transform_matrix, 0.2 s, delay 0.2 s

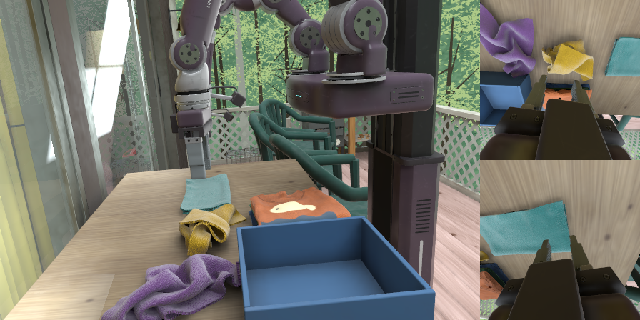R 403 -185 75, 0 15 -99, 0 -99 -15, 39. L 397 245 170, -1 0 -100, -17 -99 1, 51. Base. Camera 358 971 373, -5 -96 -26, -99 8 -8
right matrix: 1.000 0.001 0.001 0.403 0.001 -0.989 0.146 -0.185 0.001 -0.146 -0.989 0.075; gripper: 0.039
left matrix: 0.985 -0.169 -0.011 0.397 -0.169 -0.986 -0.003 0.245 -0.011 0.005 -1.000 0.170; gripper: 0.051
base: 0.000 0.000 0.000

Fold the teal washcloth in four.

right matrix: 1.000 0.000 -0.001 0.403 0.000 -0.979 0.202 -0.183 -0.001 -0.202 -0.979 0.046; gripper: 0.042
left matrix: 0.985 -0.170 -0.011 0.397 -0.170 -0.985 -0.003 0.245 -0.011 0.005 -1.000 0.170
